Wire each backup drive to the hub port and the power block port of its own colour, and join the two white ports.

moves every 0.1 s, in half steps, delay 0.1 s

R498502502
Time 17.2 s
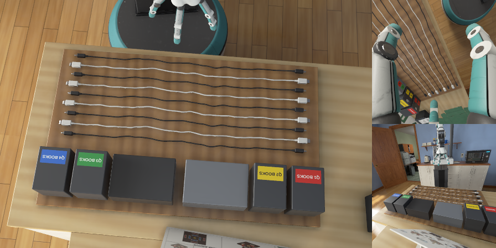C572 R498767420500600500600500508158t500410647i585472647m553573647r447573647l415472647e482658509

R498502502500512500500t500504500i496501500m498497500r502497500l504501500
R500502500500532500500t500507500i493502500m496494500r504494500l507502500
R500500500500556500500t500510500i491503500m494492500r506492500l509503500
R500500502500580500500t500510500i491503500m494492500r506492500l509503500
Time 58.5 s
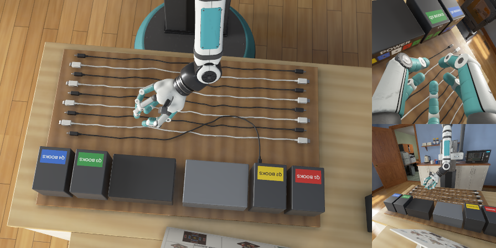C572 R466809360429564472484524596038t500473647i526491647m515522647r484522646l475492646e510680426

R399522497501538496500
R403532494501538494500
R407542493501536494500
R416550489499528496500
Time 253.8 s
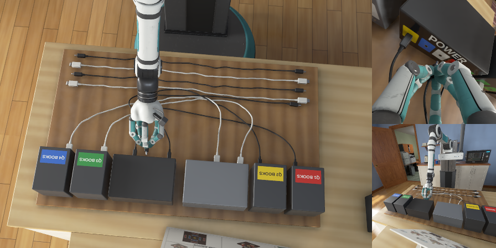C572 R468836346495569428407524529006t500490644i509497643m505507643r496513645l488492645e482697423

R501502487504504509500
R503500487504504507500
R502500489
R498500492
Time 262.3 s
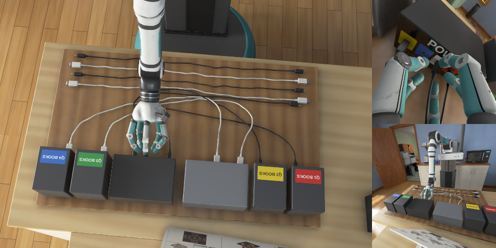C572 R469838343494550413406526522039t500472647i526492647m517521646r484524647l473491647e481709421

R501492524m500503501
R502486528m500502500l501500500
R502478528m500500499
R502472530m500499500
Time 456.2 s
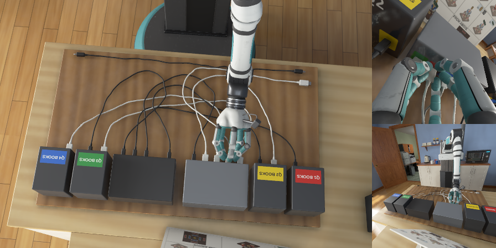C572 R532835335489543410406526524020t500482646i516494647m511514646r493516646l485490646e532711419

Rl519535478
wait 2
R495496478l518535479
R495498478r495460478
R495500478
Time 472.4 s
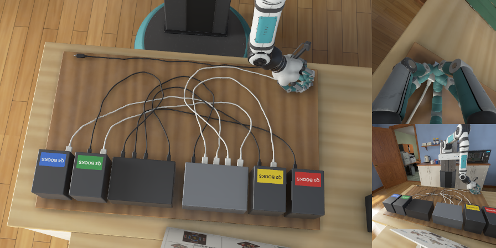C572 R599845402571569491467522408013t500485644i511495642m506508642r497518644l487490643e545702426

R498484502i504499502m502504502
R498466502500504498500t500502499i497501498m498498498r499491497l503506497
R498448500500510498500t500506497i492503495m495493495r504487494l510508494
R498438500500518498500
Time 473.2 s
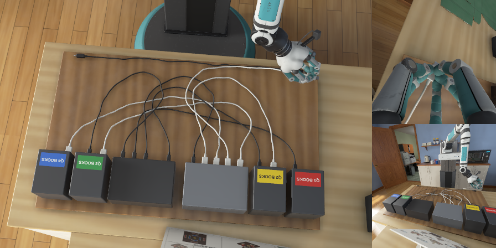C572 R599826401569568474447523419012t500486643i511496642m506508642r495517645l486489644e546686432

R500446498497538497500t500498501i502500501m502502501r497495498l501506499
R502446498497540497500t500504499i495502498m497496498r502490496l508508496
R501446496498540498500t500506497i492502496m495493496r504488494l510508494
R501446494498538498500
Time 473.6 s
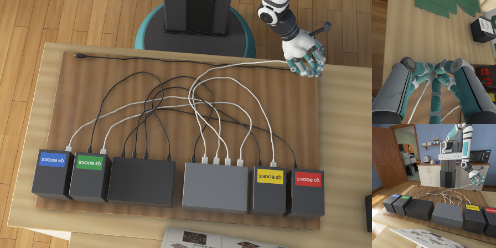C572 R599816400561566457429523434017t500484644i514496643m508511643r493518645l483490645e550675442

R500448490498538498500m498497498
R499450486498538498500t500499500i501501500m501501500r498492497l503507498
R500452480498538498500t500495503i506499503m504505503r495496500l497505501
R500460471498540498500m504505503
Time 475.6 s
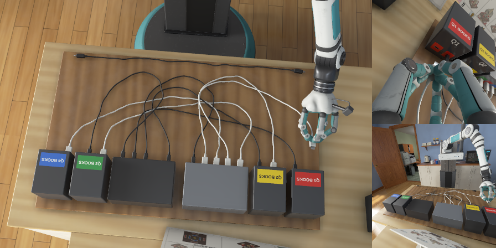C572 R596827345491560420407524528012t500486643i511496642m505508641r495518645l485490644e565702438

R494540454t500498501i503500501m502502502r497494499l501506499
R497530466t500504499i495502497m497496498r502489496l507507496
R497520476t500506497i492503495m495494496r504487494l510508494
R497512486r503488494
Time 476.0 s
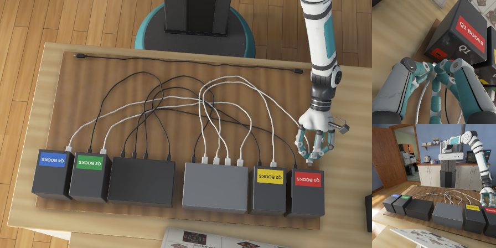C572 R595835336492560420407524528014t500485644i512496643m507510643r494517645l484490645e563715434

Ri496501498
Rt500498501i501500501m501500500r498492497l503507498
Rt500494502i506498503m504505503r495497500l498505500
Rt500495502
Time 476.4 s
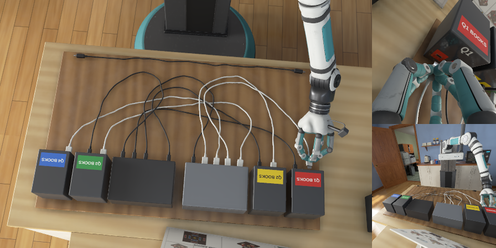C572 R595836334492560420407524527011t500487643i510496642m505508642r495517644l486489644e562717433

R498500500t500499501i502500501m502502501r498494499l501506499
Rt500504498i495502497m497495497r502489495l508508495
Rt500506497i492503496m495493496r504487494l510508494
Ri494502497
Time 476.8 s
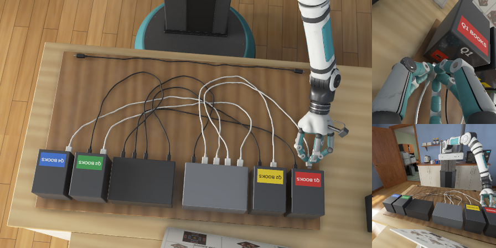C572 R595836334492560420407524527014t500485643i512496642m507510642r494517645l484490645e562717433

Rt500502499m498497498r501489495
Rt500498502i503500502m502502502r497494499l501507499
Rt500495503i506499503m504505503r495497500l498505501
hold
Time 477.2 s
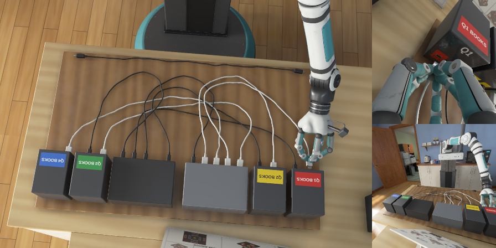C572 R595836334492560420407524527013t500486644i511496643m506509642r495518645l485490644e562717433

Rt500499500i501500500m501501500r498493498l502506498
Rt500505498i494502497m497495497r503488495l509508495
Rt500506497i492503496m495493496r504487494l510508494
hold
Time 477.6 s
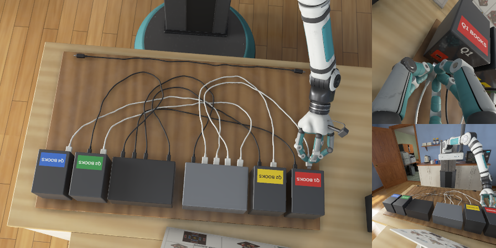C572 R595836334492560420407524527014t500486644i512496643m507510642r494517645l484490645e562717433

Ri497501498m498497498r501489495
Rt500497501i503500501m502502501r497494498l501506498
Rt500495502i506499503m504505503r495497500l498505500
R497500497505498497500
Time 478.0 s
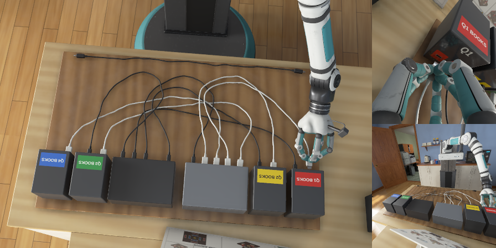C572 R595836334492560420407524527013t500486643i511496642m506509642r494518645l485489644e562717433

R498500490509498494500t500501499i499501499m500499499r499492497l504507497
R495498487511498494500t500505497i493502495m496494495r503487494l510508494
R496498489511498494500m496494495
R497498488t500503499i495501498m497496498r502488495
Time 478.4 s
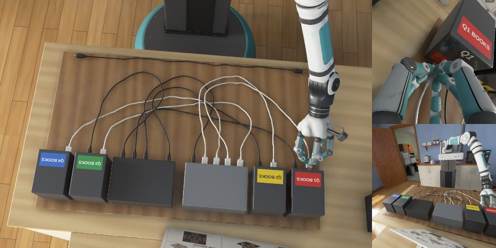C572 R594836332495565424407526528012t500486643i511496642m506509641r494517644l485490644e561716432

R498500490i497501499
R498500492t500495503i506499504m504505504r495497501l498505501
R498498492i506499503
R497500495494500499500r496496500
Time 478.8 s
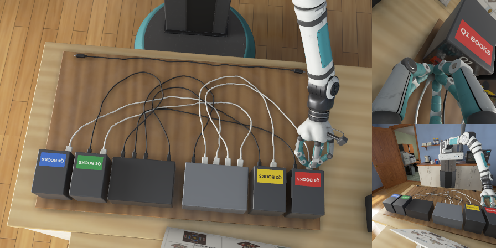C572 R594835330496566425408526528015t500485644i512495643m507510643r494518645l484489645e559717431

R496502499488500501500t500502499i498501498m499498499r501491496l505507497
R496502501484500501500t500506496i492503495m495493495r504488493l511508493
R498500498482500502500t500506497
R499500496482500500500m497496497l509508494
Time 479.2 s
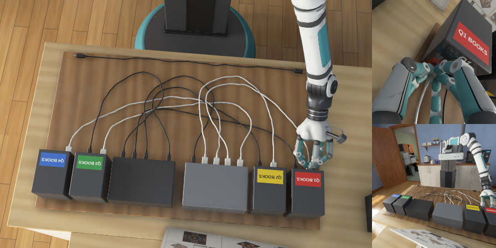C572 R594836329496560420407528525012t500486643i511496642m506509642r494517644l484489644e560718431

R499500496485500499500t500501500i498501499r501489496l507509496
R500500500492500500500t500495503i506498504m505505504r495497501l498506501
hold
Rm504504503
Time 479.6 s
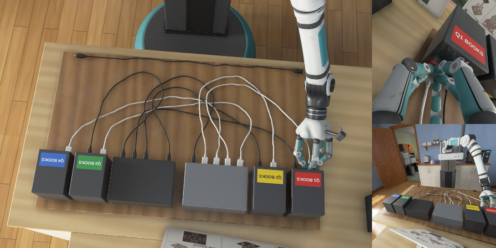C572 R594835328496553415407530523015t500485644i512495643m507510643r493518645l484490645e560721432

Rt500502499i498501498m498498498r501491496l505507496
Rt500506497i492503495m495493495r504487494l510508494
hold
R497500505t500503498i495502497
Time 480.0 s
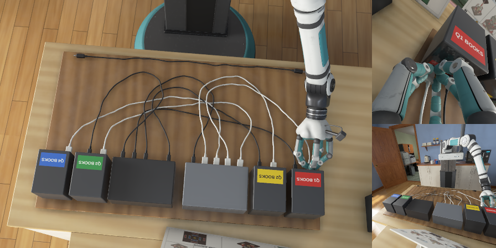C572 R594835328496553415407530523012t500487643i511496642m506509642r494517645l485490645e561721432

R498500509498500500500
R500498510496500501500t500495502i506499503m504505503r495497500l498505500
R501496512492500500500
R499494513488500501500
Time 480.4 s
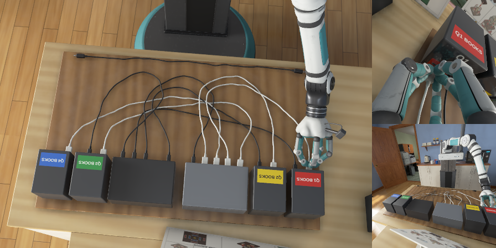C572 R594835330496551414407530522015t500485644i512496643m507510642r493518645l484489645e561721432

R496494511486500501500t500502499i498501499m499498499r501491497l505507497
R497494507484500501500t500506497i492502496m496493496r504487494l510508494
R499494504486500501500
R500496502490500500500t500503499
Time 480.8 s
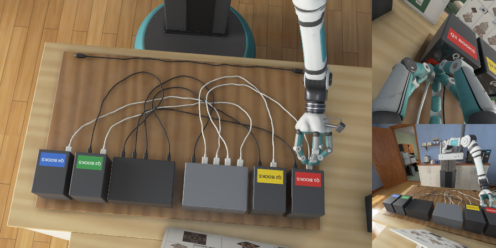C572 R594833331495542409407531519012t500487643i511496642m506509642r494517645l485489644e562722433

Rt500498501i501500500m501501501r498493498l502507498
Rt500495503i506499503m504505504r495497501l498505501
Rm504505503r495497500
Rt500498501i502500501m501502501r498494498l501506499
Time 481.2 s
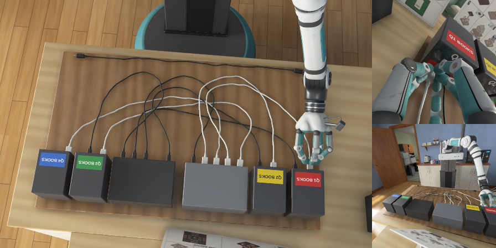C572 R594833331496539408407532518016t500484644i513495643m507510643r493518646l484489645e563724433

Rt500504498i494502497m497495497r503489495l508508495
Rt500506497i492503496m495493496r504487494l510508494
Rr503488494
Rt500502499m498497498
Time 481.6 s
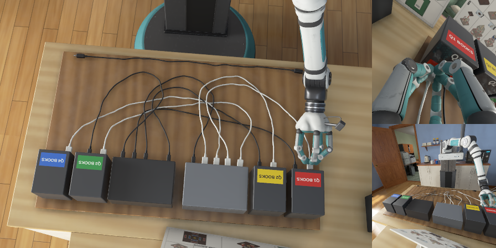C572 R594833331496539408407532518011t500487643i510496642m505508642r495517645l485489644e563724433

Rt500498501i502500500m502501501r498493498l502507498
Rt500495502i506498502m504505503r495497500l498505500
Rm504505503
Rt500499501i502500501m501502501r498494499l501506499
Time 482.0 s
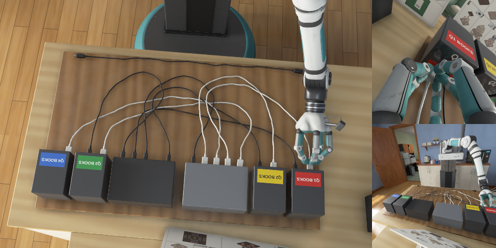C572 R594833331496539408407532518016t500484644i513495643m507510643r493518645l484489645e563724433

Rt500504498i495502498m497495497r502489496l508508496
Rt500506497i492503496m495493495r504488494l510508494
Rr503488494
Rt500502499m498497498
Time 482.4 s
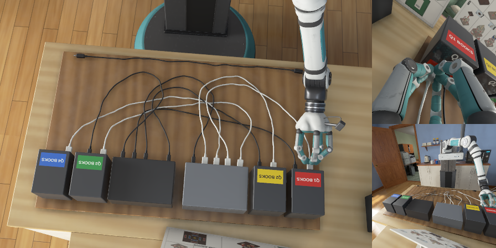C572 R594833331496539408407532518011t500487643i511496642m505508641r495517645l486490644e563724433

Rt500498501i502500501m502502501r498493498l502507498
Rt500495502i506499503m505505503r495497500l497505500
R498502500498502500500t500495502m504505503l498505501
R498506500498504502500t500498501i502500501m502502502r497494499l501506500
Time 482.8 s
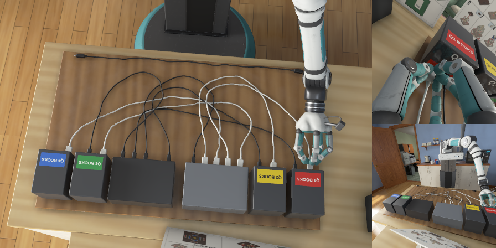C572 R594833331495539408407532518016t500484644i514495643m508510643r493518645l483490645e563724433

R498508500500504502500t500504498i495502497m497496498r502489496l508507496
R498508500500504502500t500506497i492502496m495493496r504488494l511508494
R498506498r503488494
R500504498500502502500t500502499
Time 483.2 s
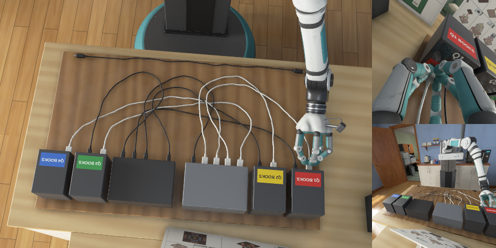C572 R594834331492539408407531521011t500487643i511496642m506508642r495517644l485489645e563726434

Rt500499501i501500500m501500500r498492498l503507497
R498500500t500495503i506499503m504505503r495497501l498505500
Rr495497500
R498500500t500498501i502500501m502502501r497494499l501506499
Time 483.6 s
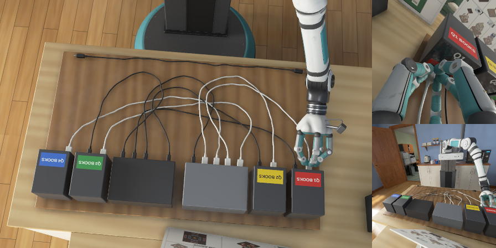C572 R594835330491539408407530522016t500484644i513495643m507510643r493518645l484489645e563727434

Rt500504497i495502497m497496497r502490495l507508495
Rt500506497i492503496m495493496r504488494l510508494
Ri494502496m496495496r503488494
Rt500502499m498497498
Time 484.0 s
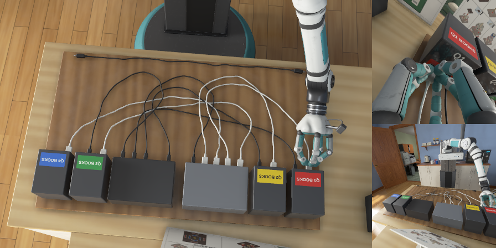C572 R594835330491539408407530522011t500487643i510496642m505508642r495517644l485490644e563727434

Rt500496502i504499502m503503502r496495499l500506500
Rt500494502i506499503m504505503r495497500l498505500
R498500502t500495502m504505503l498505500
Rt500502499i498501499m499498499r500491497l505507497
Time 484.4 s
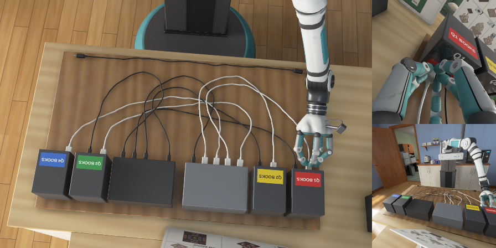C572 R594835330491539408407530522017t500483644i514495644m508511643r493518645l483490645e563727434

R499500504t500509496i489503494m494491494r506484492l514509492
Rt500511494i486504491m491488491r508482489l517510489
Ri489504493r506483490l515511490
Rt500502499i496502498m498497499r501488495l508509495
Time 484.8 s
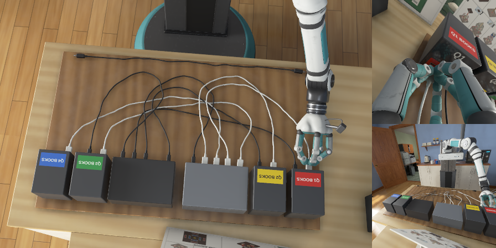C572 R594835331491539408407530522008t500489642i509496641m504506640r497517643l487489643e564727434

Rt500495503i506499503m504505504r495495500l498506500
Rt500494503i507499504m504506505r494496501l497506501
Rr495495500
Rt500502499i497502499m499498499r500490497l506507497
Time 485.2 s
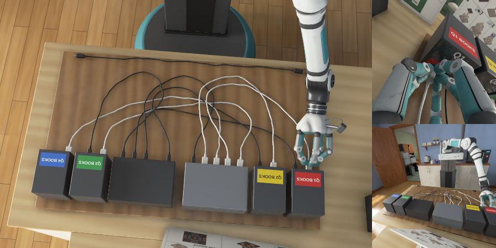C572 R594835331491539408407530522016t500484644i514495644m507510644r493518645l483490645e564727434

Rt500509496i488504493m493490493r506484491l515510491
Rt500511494i484505490m492487490r508481488l518511488
Ri488504492m494490492r506482489l516511489
Rt500502499i496502497m498497498r501486494l508509494
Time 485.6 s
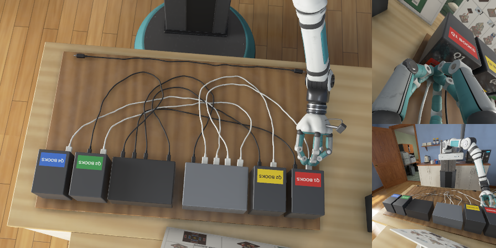C572 R594835331491539408407530522007t500489642i509496641m502505640r497517644l488490644e564727434

Rt500495503i505499502m506507506r495494500l499506500
Rt500494503i506498503m508509508r493495501l498505501
hold
R498502502t500501500i497501499m501501502r499490497l505507497
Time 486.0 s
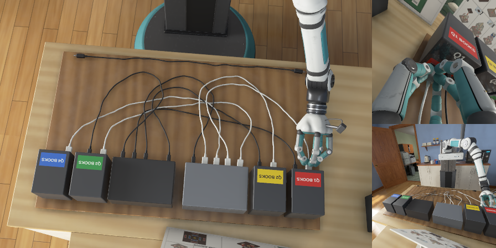C572 R594835331491539408407530522013t500485644i514496644m505508642r494518646l484490646e564727434

Rt500509496i488504493m494491494r506483491l515510491
R499504504t500513492i482506488m490486488r510478485l521512485
Rt500511493i484505490m491487489r509479486l520513486
Rt500502499i494503497m498498499r503488494l508507495
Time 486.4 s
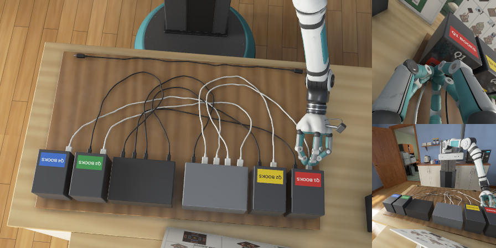C572 R594835331491539408407530522001t500491641i510497641m501503638r494512643l489495643e564728434

Rt500495503i503499502m505507506r499499500l498501501
R498502502t500492505i508497504m506510508r496503503l494499504
Rt500497504i503499504m505508508r499499503l498500504
Ri501500502m503505505
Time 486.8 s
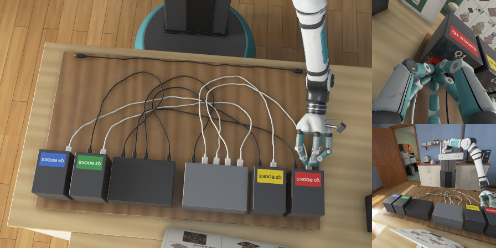C572 R594835331491539408407530522007t500487644i514496644m503505642r491512645l487496644e564728434

Rt500502501i498501501l502501501
Rt500504498i495501497m497495497r504495496l506502496
Rt500499500i499500500m501501500r501500499l500500499
R498496511504500499500t500495500i503499500m503505500r498504499l496498500
R500490527512500499500t500491501i507498501m506508501r496507501l492497501
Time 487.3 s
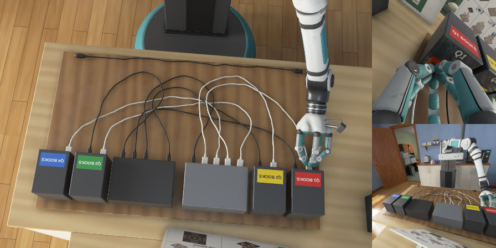C572 R594835331491539408407530522008t500487646i513496645m506509646r492510646l488496645e564728434

R503486542522498497500t500491501i509497501m506509501r495508501l491497501
R506488556530498498500m505506501r496506501
R509492560535498499500t500497500
R510498555533498499500m502502500l498499500
